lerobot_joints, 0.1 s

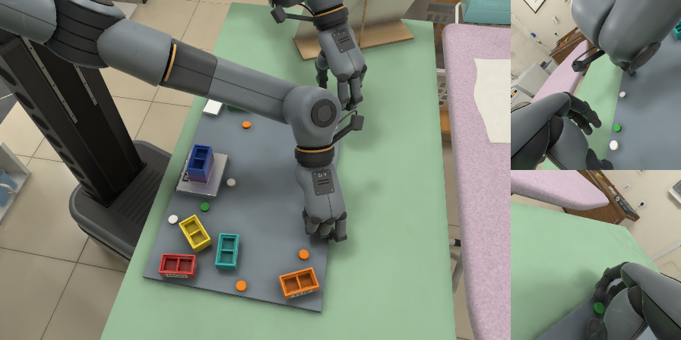R joints 76 -2 -112 22 74 -65 98, 721 -73 10, -7 -7 -100, 71 -70 0, 14, tips 17 25 108, 26 67 108, 6 44 75, -13 40 66. L joints 32 45 -39 100 45 -60 17, 628 155 91, 0 0 -100, -87 49 0, 49, tips 17 -14 124, 27 -80 125, 6 -79 125, -13 -40 67. Torso joints 727. Base. Camera 800 -404 674, -30 46 -83, 86 52 -2
{"right_j1.pos": 75.6, "right_j2.pos": -1.8, "right_j3.pos": -112.2, "right_j4.pos": 21.7, "right_j5.pos": 74.1, "right_j6.pos": -65.2, "right_j7.pos": 98.0, "right_grip.pos": 15, "right_thumb_x.pos": 17.1, "right_thumb_y.pos": 24.8, "right_thumb_z.pos": 107.6, "right_index_x.pos": 25.8, "right_index_y.pos": 67.3, "right_index_z.pos": 108.4, "right_middle_x.pos": 5.6, "right_middle_y.pos": 43.7, "right_middle_z.pos": 74.8, "right_ring_x.pos": -13.1, "right_ring_y.pos": 39.8, "right_ring_z.pos": 66.4, "left_j1.pos": 32.4, "left_j2.pos": 44.8, "left_j3.pos": -39.1, "left_j4.pos": 100.3, "left_j5.pos": 44.7, "left_j6.pos": -59.9, "left_j7.pos": 17.1, "left_grip.pos": 51, "left_thumb_x.pos": 16.7, "left_thumb_y.pos": -14.1, "left_thumb_z.pos": 123.7, "left_index_x.pos": 26.5, "left_index_y.pos": -79.7, "left_index_z.pos": 124.9, "left_middle_x.pos": 5.6, "left_middle_y.pos": -79.3, "left_middle_z.pos": 124.9, "left_ring_x.pos": -13.1, "left_ring_y.pos": -40.3, "left_ring_z.pos": 66.7, "t1.pos": 727.1, "forward.pos": 0.0, "left.pos": 0.0, "turn_left.pos": 0.0}

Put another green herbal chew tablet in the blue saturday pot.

{"right_j1.pos": 77.0, "right_j2.pos": -2.9, "right_j3.pos": -122.7, "right_j4.pos": 20.7, "right_j5.pos": 85.0, "right_j6.pos": -63.0, "right_j7.pos": 98.4, "right_grip.pos": 15, "right_thumb_x.pos": 17.2, "right_thumb_y.pos": 24.1, "right_thumb_z.pos": 107.7, "right_index_x.pos": 26.2, "right_index_y.pos": 67.6, "right_index_z.pos": 109.2, "right_middle_x.pos": 5.6, "right_middle_y.pos": 43.7, "right_middle_z.pos": 74.9, "right_ring_x.pos": -13.3, "right_ring_y.pos": 40.0, "right_ring_z.pos": 65.7, "left_j1.pos": 32.5, "left_j2.pos": 44.7, "left_j3.pos": -39.2, "left_j4.pos": 100.0, "left_j5.pos": 44.8, "left_j6.pos": -59.8, "left_j7.pos": 16.9, "left_grip.pos": 51, "left_thumb_x.pos": 16.7, "left_thumb_y.pos": -13.8, "left_thumb_z.pos": 123.7, "left_index_x.pos": 26.7, "left_index_y.pos": -79.9, "left_index_z.pos": 124.8, "left_middle_x.pos": 5.6, "left_middle_y.pos": -78.9, "left_middle_z.pos": 124.9, "left_ring_x.pos": -13.2, "left_ring_y.pos": -40.4, "left_ring_z.pos": 66.6, "t1.pos": 727.7, "forward.pos": 0.0, "left.pos": 0.0, "turn_left.pos": 0.0}
